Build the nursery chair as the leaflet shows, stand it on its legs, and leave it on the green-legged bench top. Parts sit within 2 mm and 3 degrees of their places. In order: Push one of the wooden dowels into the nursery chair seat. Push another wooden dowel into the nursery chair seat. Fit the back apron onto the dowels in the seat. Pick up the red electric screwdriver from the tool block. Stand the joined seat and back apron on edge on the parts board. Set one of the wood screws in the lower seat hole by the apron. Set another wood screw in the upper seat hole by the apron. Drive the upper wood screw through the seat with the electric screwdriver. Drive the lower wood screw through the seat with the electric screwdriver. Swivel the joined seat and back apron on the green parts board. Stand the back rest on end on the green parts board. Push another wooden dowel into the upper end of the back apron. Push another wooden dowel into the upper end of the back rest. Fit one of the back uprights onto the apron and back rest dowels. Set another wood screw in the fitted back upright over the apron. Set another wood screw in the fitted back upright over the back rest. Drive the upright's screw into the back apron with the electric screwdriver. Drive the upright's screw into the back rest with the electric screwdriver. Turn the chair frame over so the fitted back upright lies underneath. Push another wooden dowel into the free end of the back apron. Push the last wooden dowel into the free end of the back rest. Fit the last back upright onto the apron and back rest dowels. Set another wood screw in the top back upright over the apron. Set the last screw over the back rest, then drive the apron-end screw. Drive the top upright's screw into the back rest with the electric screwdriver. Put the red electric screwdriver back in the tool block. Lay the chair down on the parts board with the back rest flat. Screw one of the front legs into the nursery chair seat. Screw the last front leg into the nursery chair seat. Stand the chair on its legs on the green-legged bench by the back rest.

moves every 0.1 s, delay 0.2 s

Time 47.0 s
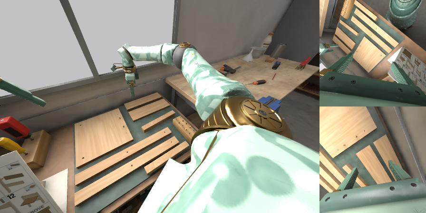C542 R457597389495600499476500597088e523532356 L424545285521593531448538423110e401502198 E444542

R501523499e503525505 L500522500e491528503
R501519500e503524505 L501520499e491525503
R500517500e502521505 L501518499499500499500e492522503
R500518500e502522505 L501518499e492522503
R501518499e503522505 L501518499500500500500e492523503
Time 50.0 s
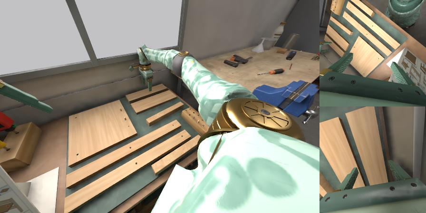C542 R477602410500600499447501585088e523540354 L434543279521593531448538423110e400509195 E444542

R500520499
R500524500
R500522500
R500520500
R500518500
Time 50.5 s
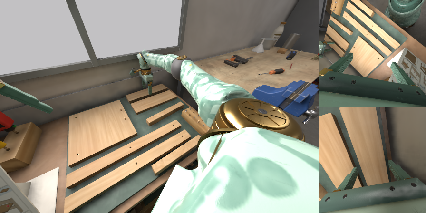C542 R477610409500600499447501585088e522543354 L434543279521593531448538423110e400509195 E444542

R500512500
hold
hold
R501501499500500500460
R501501499500500500460
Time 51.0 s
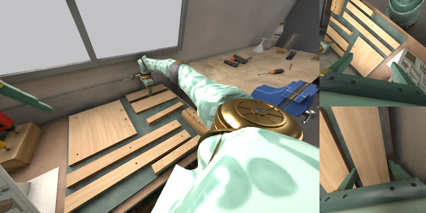C542 R476616410500600500447500585088e520547354 L434543279521593531448538423110e400509195 E444542

R501501500500500500460
R500501500500500500490
R500501500500500500490
R500501500500500500490
hold
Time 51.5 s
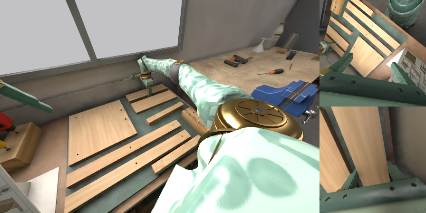C542 R476616410500600500447500585075e521547354 L434543279521593531448538423110e400509195 E444542

hold
R500488500 L502511503500500500460
R500475499 L504523508500500500460
R500466497499500501500 L505532510499500500460
R498465492498501501500 L506535511500500500476
R490471480493505500500 L506532510500499500500
R483478467489509500500 L505525508
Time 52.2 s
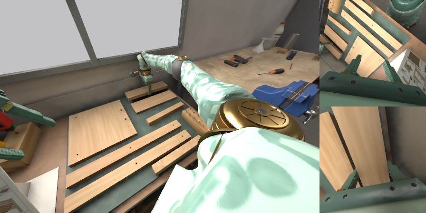C542 R476608409500600499447500585075e523543354 L435551282521593531448537423064e400513198 E444542

R477483456486511500500 L503515505
R476486451484512500500 L501507502
R474487449483512501500
R473488448483512501500 L500500499
R474488449483512500500
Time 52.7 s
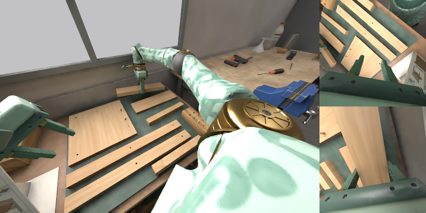C542 R468598392498598481461517591075e523538354 L437563286521593531449537422050e399519202 E444542

R474487449483512500500
R473487450483513500500
R473487450483513501500
R473487450482513501500
R473486450482512501500
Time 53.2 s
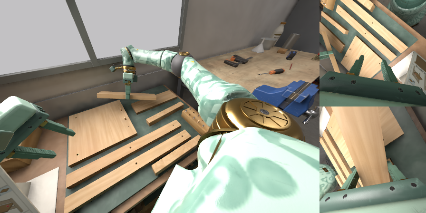C542 R454592366490589455482543588075e522540354 L437563286521593531449537422050e399519202 E444542

R473486450483512500500
R473486451483513500500
R473486451483513501500
R473486452483513501500
R473487452483512501500
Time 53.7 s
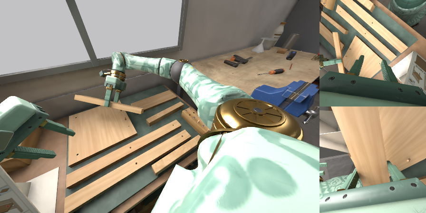C542 R440586341477572435502568574075e522547354 L437563286521593531449537422050e399519202 E444542

R472487452483512501500
R472486452483513501500e495517496
R473486454483513500500
R478488461486511500500
R483490470489508501500
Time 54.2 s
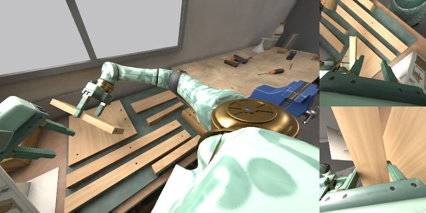C542 R426580316459551424516586549075e520557352 L437563286521593531449537422050e399519202 E444542

R490493482493505501500
R495496490496503501500
R498498496
hold
hold
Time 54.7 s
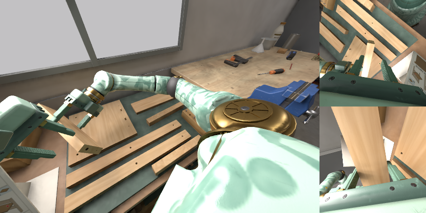C542 R418576302449538423521593532075e518562350 L437563286521593531449537422050e399519202 E444542

hold
L510505504
L518512508501499501500
L517518509
L510521508
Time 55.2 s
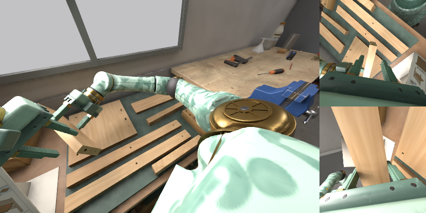C542 R418576302449537423521593531075e518562350 L439564287521593531449537422050e399519203 E444542

L506523508
L505521507
L504513504
hold
hold
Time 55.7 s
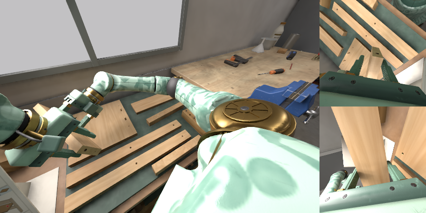C542 R418576302449537423521593531075e518562350 L444575291520593531449537422050e400525209 E444542

L500499499500499500460
L501499499500499500460
L501499499500500500465
L501499500
hold
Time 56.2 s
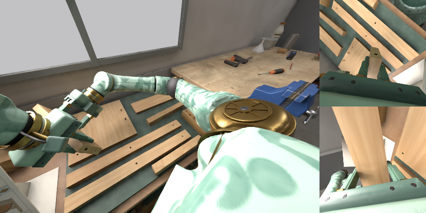C542 R418576302449537423520593531075e518562350 L444576291520593532450537422022e400526210 E444542

hold
hold
hold
R501499499500500500523
hold
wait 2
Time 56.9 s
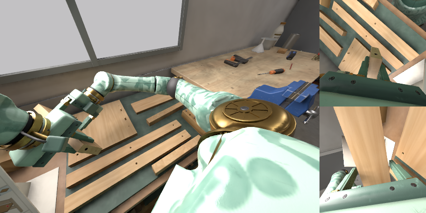C542 R418576302449537422520593531098e518562350 L444576291521593531450537422022e400526210 E444542

R503498503
R508494510
R512491516
R513490518
R513490519
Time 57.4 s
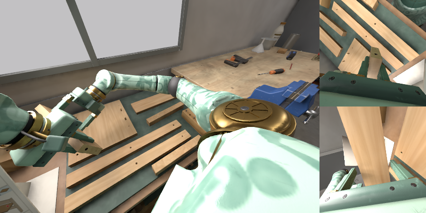C542 R420574305449537423521593531098e519562350 L444576291521593531450537422022e401526210 E444542

R513490518
R510492513
R505496506
hold
hold
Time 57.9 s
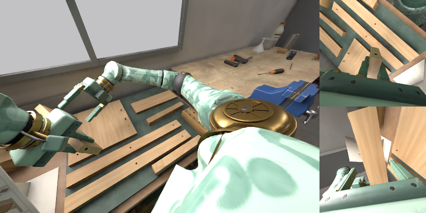C542 R425570314449537423521593531098e525559352 L444576291521593531450537422022e400526210 E444542

R501499499
R501497499 L500497499
R501492499e500494498 L501491499e502490498
R501485499e500488496 L501484499e505481496
R502477498501500501500e500482494 L501477499502500502500e508475495
R502474498e500479493 L501472499e508472495
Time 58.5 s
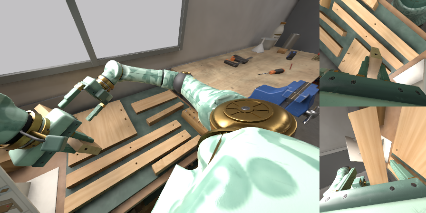C542 R425570314449537423521593531098e525558352 L444576291521593531450537422022e401525210 E444542

R501471499e499476494 L500469499502500502500e509470495
R501475499e499477494 L500473500e508473496
R501476500e499477494 L500475500501500502500e508475497
R501477500e499477494 L500477500e508475497
R501478499e499478494 L500477499e508476497
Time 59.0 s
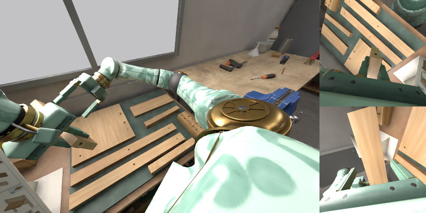C542 R421568317448537423520593532098e520558353 L439573294520593532450538422022e400523211 E444542

R500479499e499478494 L500478499e507477497
R500479500500500500500e499478494 L500478500e507477497
R500479500e499478494 L500477500e507476498
R501479499e499478494 L500477500e507477498
R501478500500500500500e499477494 L500477500e507476498
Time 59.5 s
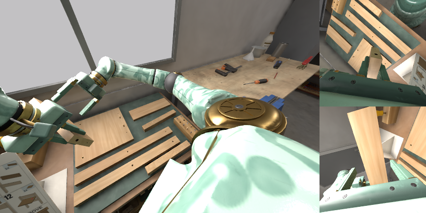C542 R416568320449537423520593531098e516559352 L435574297520593532449537422022e399523212 E444542

R500478500e498476494 L500478500e507476498
R500482499e498478494 L500481500e506478498
R500489500e499484495 L499487500501499501500e504484498
Le502491499
hold
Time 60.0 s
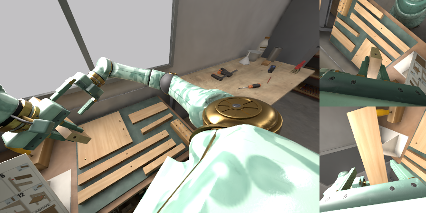C542 R412570323449537423520593531098e511559352 L431576300519593532449537422022e399524214 E444542

hold
R500497499500500500500
hold
hold
B500500495
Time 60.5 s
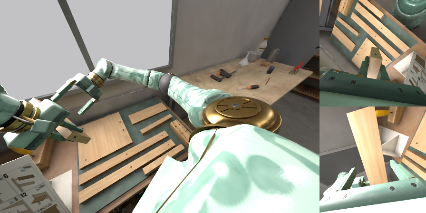C542 R411571323449537423520593531098e510559352 L430577301519593532450537422022e399524214 E444542

B500500486
B500500474
B500500463
B499501453
B499501444
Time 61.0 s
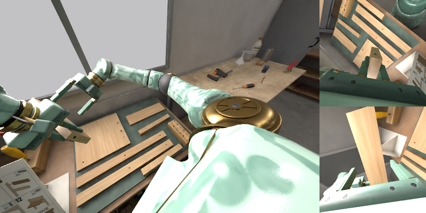C542 R411571323449537423521593531098e510559352 L430576301519593532450538422022e399524214 E444542

B499501436
B500500429
B499500424
R501499500 B499500420
B499501418
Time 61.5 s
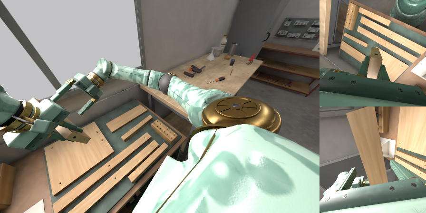C542 R411571323449537423520593531098e510559352 L430576301519593532450537422022e399524214 E444542

B500501418
B499501419
B499500422
B499500426
B500501432
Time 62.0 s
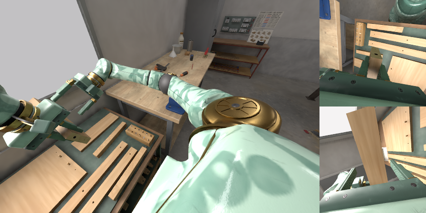C542 R411571323449537423520593531098e510559352 L430576301519593532450537422022e399524214 E444542

B500501439
B499501447
B499500457
B500500467
B500500479
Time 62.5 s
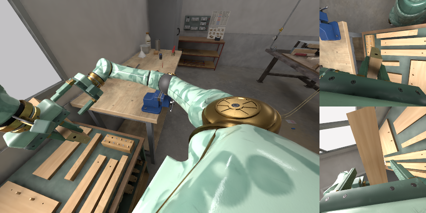C542 R411571323449537423520593531098e510559352 L430576301519593532450537422022e399524214 E444542

B500500490
hold
hold
hold
hold
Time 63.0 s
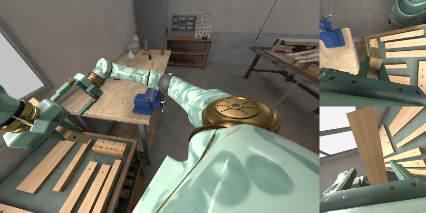C542 R411571323449537423520593531098e510559352 L430576301519593532450537422022e399524214 E444542

E504501
E519502
E546504
E577506
E608508
E634510
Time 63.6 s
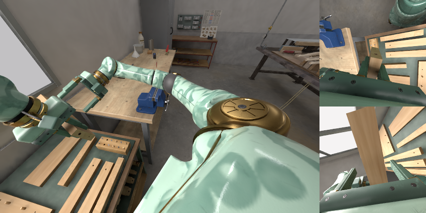C542 R418571329444537426522593530098e518559351 L435576305521593531445537425022e398523221 E448543

E653512
E664513
E665513
E658512
E642511
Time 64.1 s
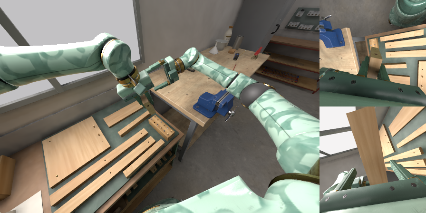C545 R498570359410537478536593509098e590558313 L497575330536593510410537477022e415522288 E487546

E618509
E588507
E553504
hold
hold
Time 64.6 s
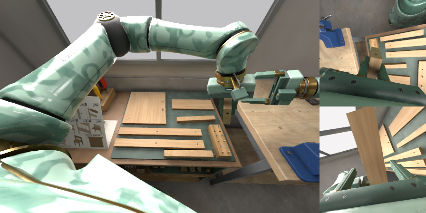C549 R584569329418537543533593483098e622557233 L564574308534593484417537542022e474521330 E528549

hold
hold
hold
hold
L488508509502498501500
L476518520503495503500
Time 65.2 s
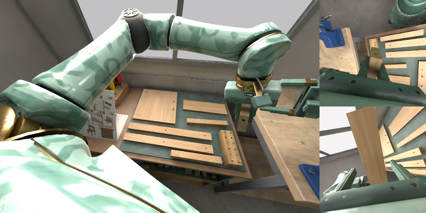C549 R592568321422537550531593480098e622557222 L570574302532593481421537549022e483521332 E533549

L467526528502493505500
L464528531502493506500
L463530531503493506500
L463529532504493506500
L462529532504493506500
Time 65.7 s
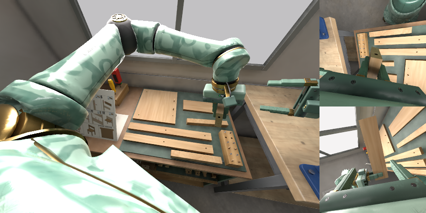C549 R592568321422537550531593480098e622557222 L556586314526595486414530542022e474524337 E533549

L462530532503493506500
L463530531503493506500
L463529532504493506500
L463529532504493506500
L463529531504493506500
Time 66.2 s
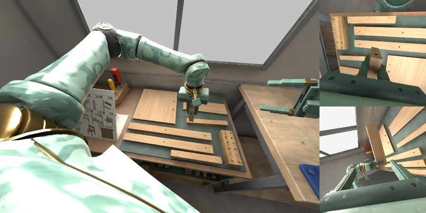C549 R592568321422537550531593480098e622557222 L537602331517598492407518531022e459529341 E533549

L463528531503493506500
L463529531503493506500
L465529530504493506500
L469530527504494506500
L481529517503496503500
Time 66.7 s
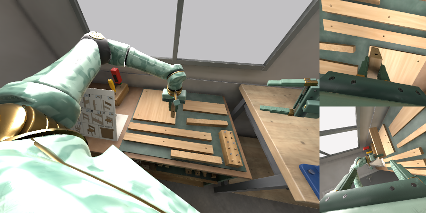C549 R592568321422537550531593480098e622557222 L517619347506600497402506519022e448535342 E533549

L492526507502498501500
L499517501
L500508500
hold
hold
